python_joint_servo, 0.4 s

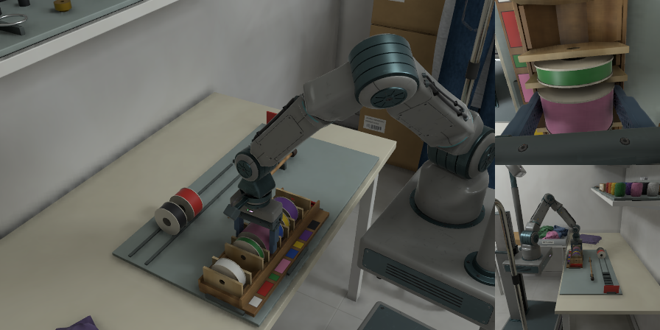R joints -78 45 -45 118 53 39 81, 387 296 71, 0 1 -100, 99 10 0, 79. Torso joints 512. Base. Camera -146 1001 897, 51 -65 -57, -79 -61 -2
arm.servo_j([-1.356, 0.785, -0.783, 2.064, 0.922, 0.680, 1.416])
arm.gripper.move(0.079)
torso.move(0.512)
base.move(0.000, 0.000, 0.000)

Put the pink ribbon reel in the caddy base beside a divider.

arm.servo_j([-1.343, 0.797, -0.766, 2.063, 0.939, 0.666, 1.402])
arm.gripper.move(0.070)
torso.move(0.511)
